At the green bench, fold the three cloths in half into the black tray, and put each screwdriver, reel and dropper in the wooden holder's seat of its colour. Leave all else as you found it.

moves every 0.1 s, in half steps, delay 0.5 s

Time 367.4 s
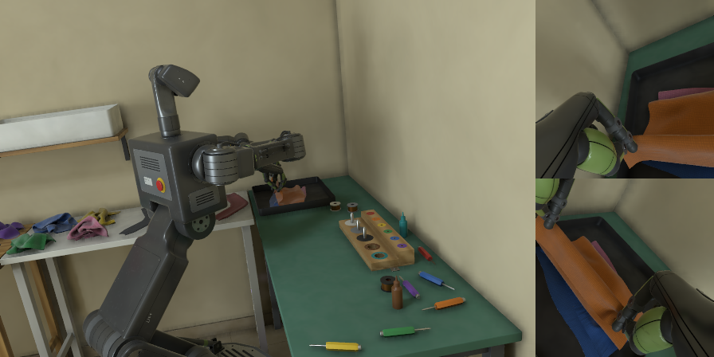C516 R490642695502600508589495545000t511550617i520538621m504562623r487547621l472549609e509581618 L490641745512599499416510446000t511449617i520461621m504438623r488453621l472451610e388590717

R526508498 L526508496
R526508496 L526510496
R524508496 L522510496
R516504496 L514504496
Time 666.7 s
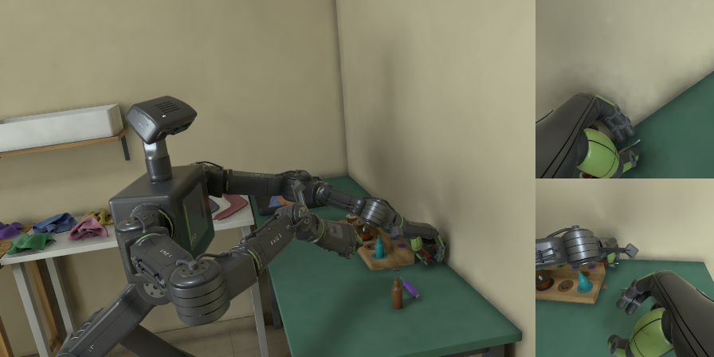C516 R529624512503576564600500496035t515522624i524572626m506571625r490540566l478539560e459593420 L599657542528596502404528491015t515468624i524438625m506438625r490460566l478461559e509609595

hold
Lt500502500
L500498504500500502500t500496500i500504500m500505500
L500500504500500508500
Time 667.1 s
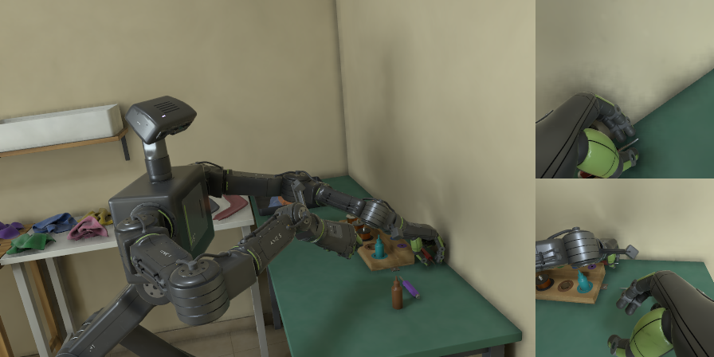C516 R529624512503576564600500496035t515522624i524572626m506571625r490540566l478539560e459593420 L599657542528596502404528491014t515467624i524438625m506438625r490460566l478461559e509609594

L500502502500500514500t500496500i500504500m500505500
L498502502500500518500t500496500i500504500m500505500
L498502502498500518500t500496500i500504500m500505500
Lt500496500i500505500m500505500
L498500502500500502500t499501500i500505500m500500499
Lt500497499i499501499m500503498r500500499
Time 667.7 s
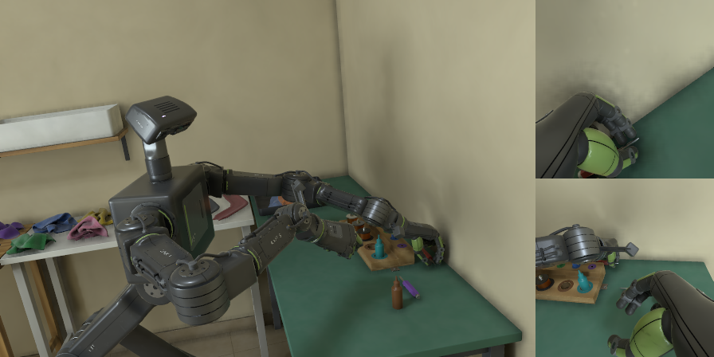C516 R529624512503576564600500496035t515522624i524572626m506571625r490540566l478539560e459593420 L599658542523597502403524491008t515465624i524442625m506442625r490460566l478461559e509609594

Lt500492497i499502498m500505497r500500497l500500498
Lt501490496i499503498m500506497l501500497
Lr500500497
Lt501491497m499505498r500500497l501499498
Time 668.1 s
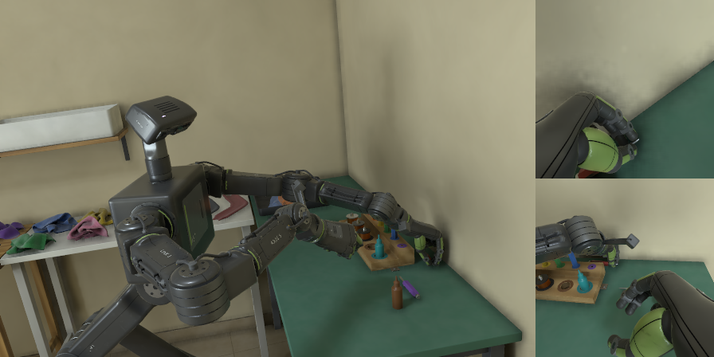C516 R529624512503576564600500496035t515522624i524572626m506571625r490540566l478539560e459593420 L599658542514599501401514491000t515461625i524446626m506446626r490460566l478461559e509607590

Lr500500497l500500498
Lr500500497l500500498
hold
Lr500499497l500499498
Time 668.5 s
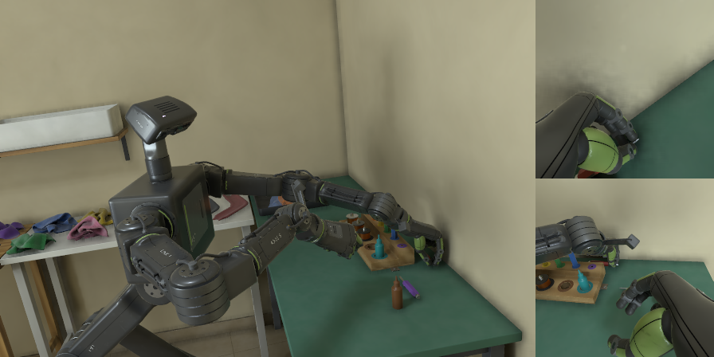C516 R529624512503576564600500496035t515522624i524572626m506571625r490540566l478539560e459593420 L599658542514599501401514491000t516460624i524446625m507447625r490460564l479461557e509607590

hold
hold
L498498500r499499498l500499498
L498498496
L496498488
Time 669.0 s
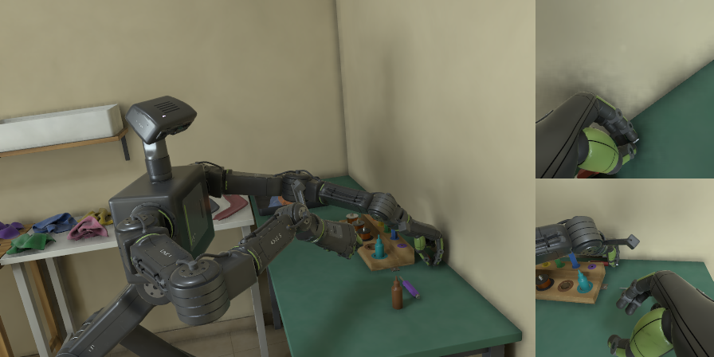C516 R529624512503576564600500496035t515522624i524572626m506571625r490540566l478539560e459593420 L599658542514599501401514491000t516460624i524446625m506447625r490460560l479460554e509607590

L494496480r500498499
L492496476
L492496472
L494496472
L494496472
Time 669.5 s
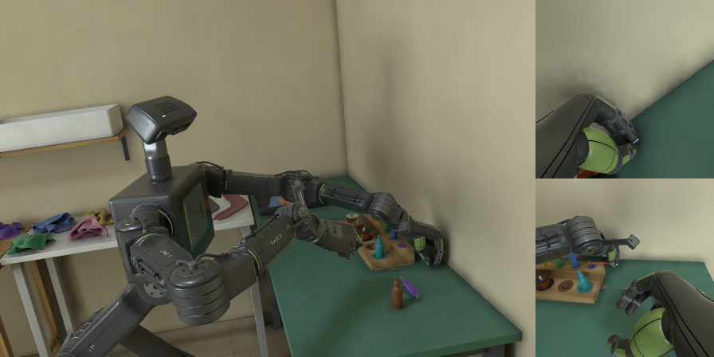C516 R529624512503576564600500496035t515522624i524572626m506571625r490540566l478539560e459593420 L599658542514599502401514491000t515460624i524446625m506447625r490459556l478458551e509607589

L494498474
L494498474
L494498472
L494498472
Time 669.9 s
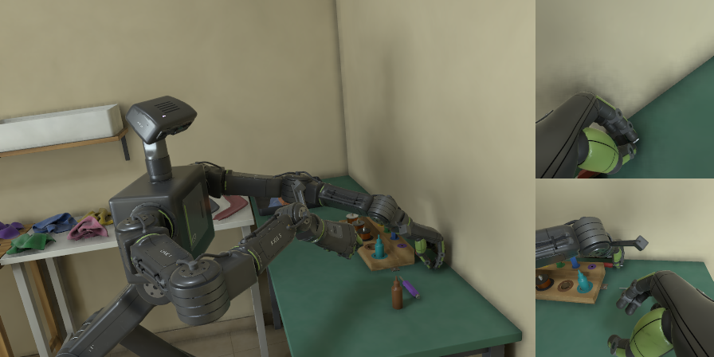C516 R529624512503576564600500496035t515522624i524572626m506571625r490540566l478539560e459593420 L598658536514599501401514491000t516460624i524446625m506447625r490457556l478458551e509607585

L494498474
L494498474
L492498474
L492498474
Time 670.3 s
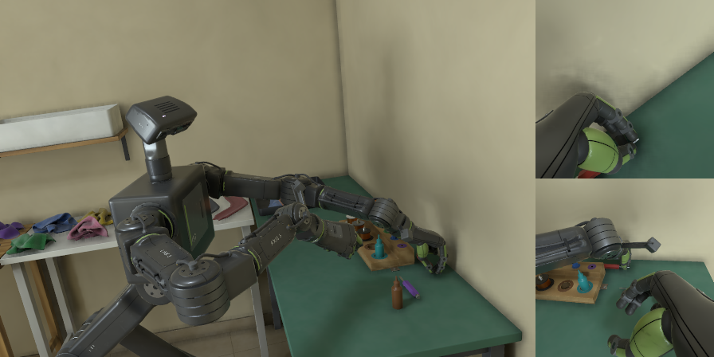C516 R529624512503576564600500496035t515522624i524572626m506571625r490540566l478539560e459593420 L597658530514599501401514491000t516460624i524446625m506447625r490457556l478458551e508607578

L494498476
L494498480
L494498486
L494498494500500500500e478494452
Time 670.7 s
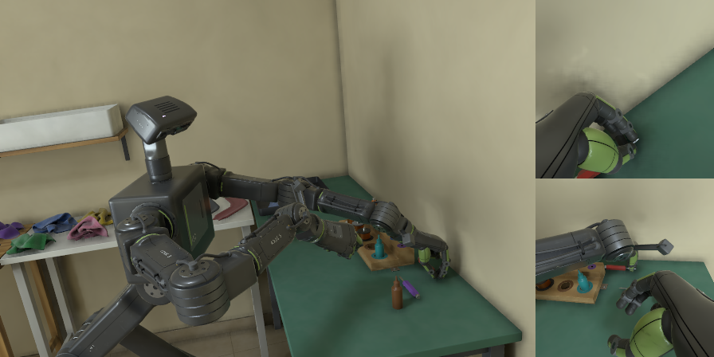C516 R529624512503576564600500496035t515522624i524572626m506571625r490540566l478539560e459593420 L596658524514599501401514491000t516460624i524446625m506447625r490457556l478458551e506607570

hold
hold
hold
hold
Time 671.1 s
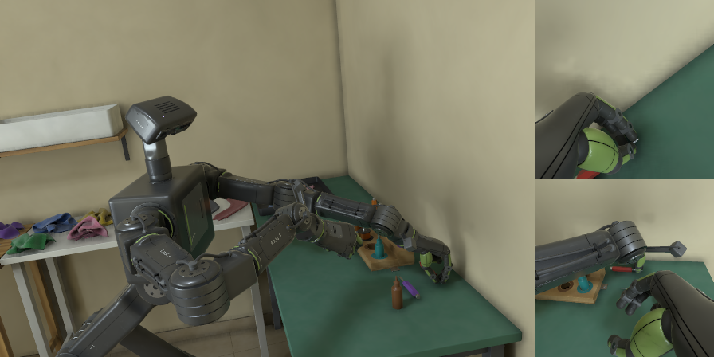C516 R529624512503576564600500496035t515522624i524572626m506571625r490540566l478539560e459593420 L595658518514599501401514491000t516460624i524446625m506447625r490457556l478458551e502605561

hold
Lt500494498m500503499e492494486
Lt500498500i500501500m500501500e492494486
Lt500501500i500499500m500499500e492494486
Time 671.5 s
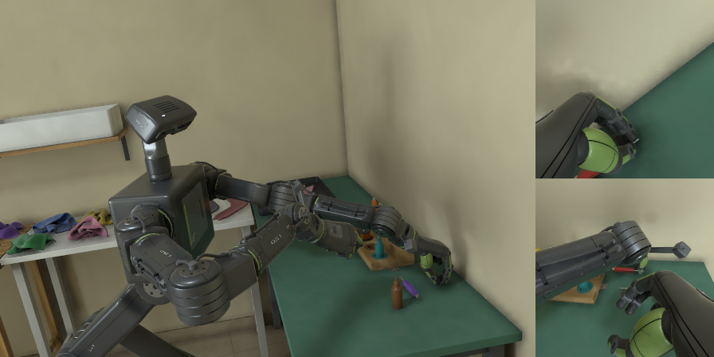C516 R529624512503576564600500496035t515522624i524572626m506571625r490540566l478539560e459593420 L595658516514599501401514491000t516460624i524446625m506447625r490457556l478458551e500605556

Lt500503500i500497500m500497500e492494486
Lt500505500i500495500m500495500e492494486
L496500502500500500500t499517500i500485500m500483499r500502504l501502502e492494486
Lt499520500i500488500m500486499r500501504l501502505
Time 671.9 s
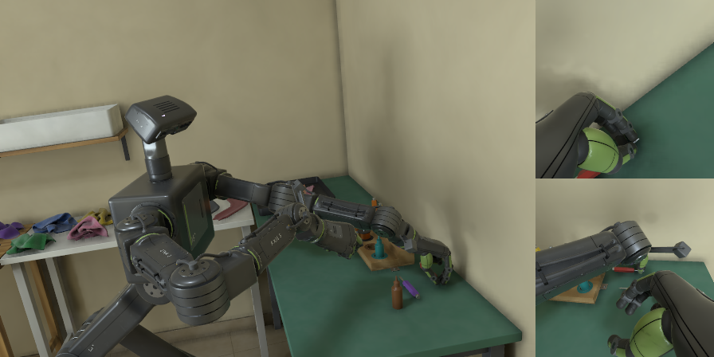C516 R529624512503576564600500496035t515522624i524572626m506571625r490540566l478539560e459593420 L595658516514599501401514491000t516460624i524446625m506447625r490457556l478458551e500605556

Lt498521501r500502507l500501504
L494500502t498517501m500498501r500500504l500501503
Lt498514501m500500501r500500503l500500502
L494500502t498512501r500500502
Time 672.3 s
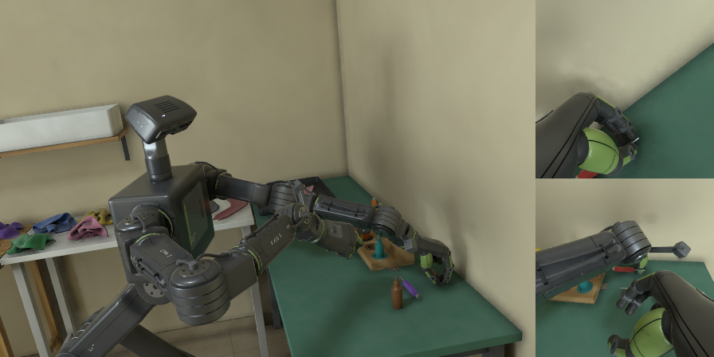C516 R529624512503576564600500496035t515522624i524572626m506571625r490540566l478539560e459593420 L595658517514599502401514491004t516462624i524442625m506443626r490457556l478458551e500605556

L496496502r500500502l500500502e506506512
L498490504498500500500r500500502e512508528
L498480510494500500500t499504501l500500502e527514556
L496472518488500502500t501494501r500501501l501500501e535514576
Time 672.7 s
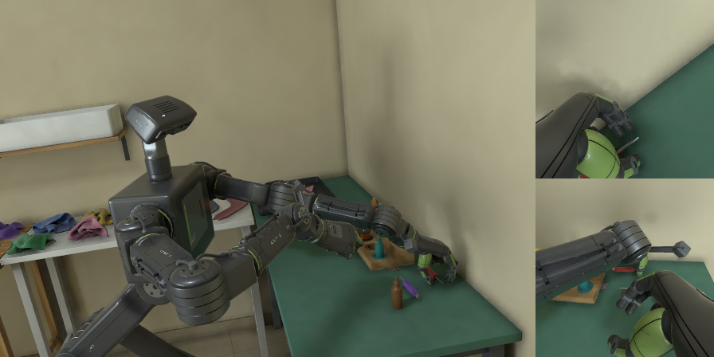C516 R529624512503576564600500496035t515522624i524572626m506571625r490540566l478539560e459593420 L595657517514599502401514491031t516476623i524431625m506429625r490459562l478460556e499604554

L494470530482500504500t501490500l501500501e533510590
L494472538478502506500t501491500e527506594
L494476546476504506500e521508594
L492482548476502506500t500497500
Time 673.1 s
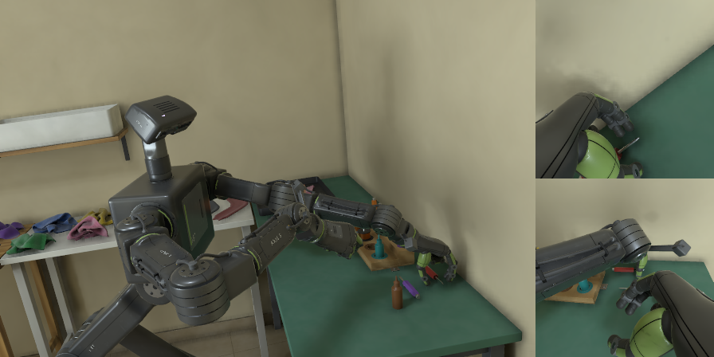C516 R529624512503576564600500496035t515522624i524572626m506571625r490540566l478539560e459593420 L595657517514599501401514491041t514486624i524431625m506430626r490459565l478461558e500605557

L494486546482502504500
L496490540488502504500
L496494528
L496496516498500500500
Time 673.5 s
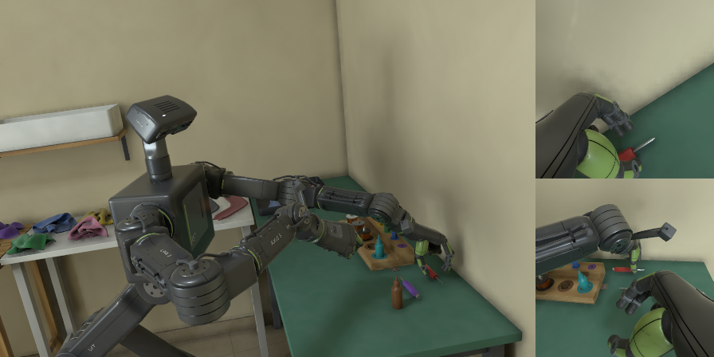C516 R529624512503576564600500496035t515522624i524572626m506571625r490540566l478539560e459593420 L595652522511599489401510490034t515479624i524430625m506430626r490460566l479461559e507607577

hold
hold
L500498502
hold
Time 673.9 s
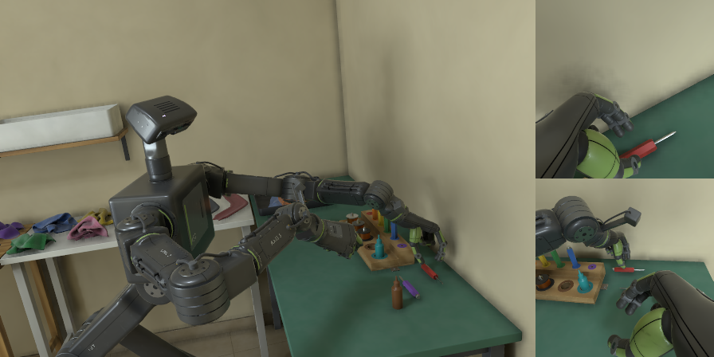C516 R529624512503576564600500496035t515522624i524572626m506571625r490540566l478539560e459593420 L593649532507597475401505490031t515476625i524430625m506430626r490460566l479461559e509610594

Lt500501500i499499500
L498498502
L496500502500498500500
L496504502
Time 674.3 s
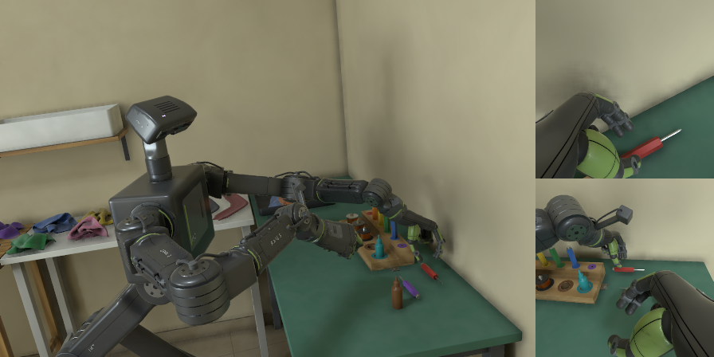C516 R529624512503576564600500496035t515522624i524572626m506571625r490540566l478539560e459593420 L593649533507597475401505490031t515476625i524430625m506430626r490460566l479461559e509610595

L498508502500496500500
L498510504
L498510504500496500500
L498510504
L496508502500498500500
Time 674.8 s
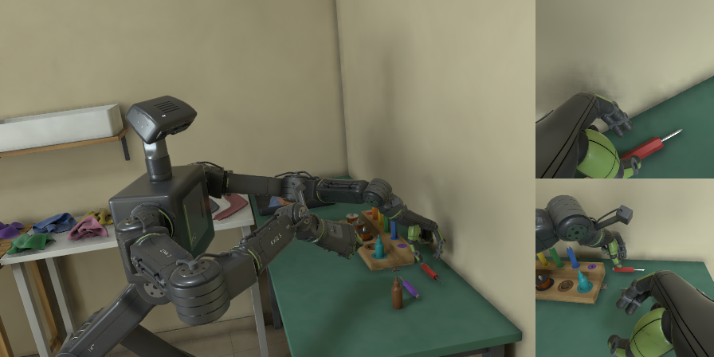C516 R529624512503576564600500496035t515522624i524572626m506571625r490540566l478539560e459593420 L593649533507597475401505490032t515477625i523430625m506430626r490460566l479461559e509611595

L498508502
L498508502500498500500
L498510502
L498508502
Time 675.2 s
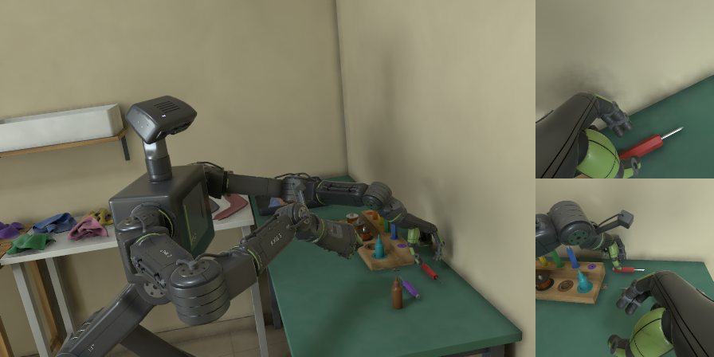C516 R529624512503576564600500496035t515522624i524572626m506571625r490540566l478539560e459593420 L593652533508597475401504487032t515477625i523430625m506430626r490460566l479461559e508612595

L498508502
L498510500
L498510500
L498508500
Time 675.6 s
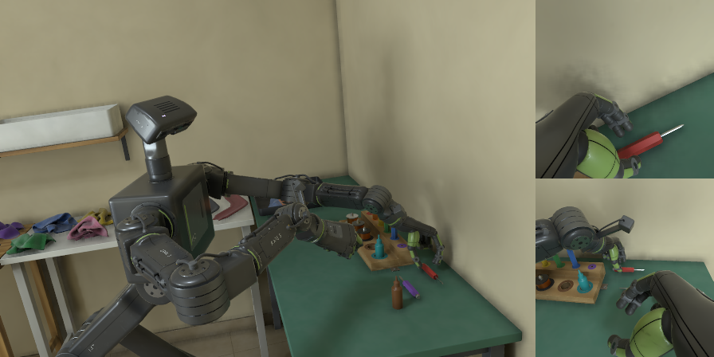C516 R529624512503576564600500496035t515522624i524572626m506571625r490540566l478539560e459593420 L593654534508597476401504486032t515477625i523430625m506430626r490460566l479461559e508613594

L498508502
L498508502
L498498502
Lm500499500
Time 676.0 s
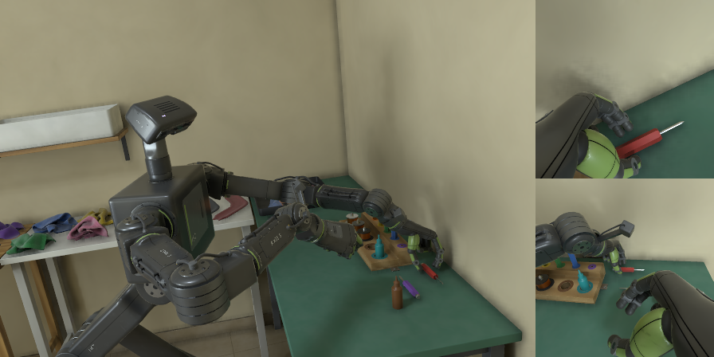C516 R529624512503576564600500496035t515522624i524572626m506571625r490540566l478539560e459593420 L593656534508597476401504485032t515477625i523430625m506430626r490460566l479461559e508614594

hold
hold
hold
hold
